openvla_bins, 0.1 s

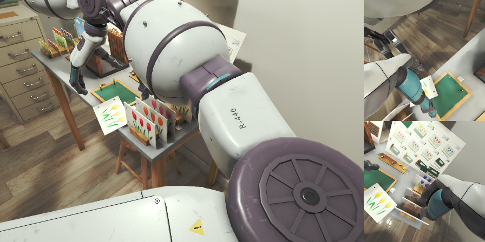R -93 -85 663, -25 82 52, 65 -26 72, 14, tips 21 41 153, 34 75 155, 9 76 154. L -283 -154 776, 19 51 84, 81 -57 16, 119, tips 22 14 152, 30 -130 154, 6 -130 154. Base. Camera 578, 6 -72 -69

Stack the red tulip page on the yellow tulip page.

129 137 122 137 135 122 30 128 128 128 128 128 128 128 128 128 127 140 132 125 127 135 255 128 128 128 128 128 128 128 128 128 128 128 128
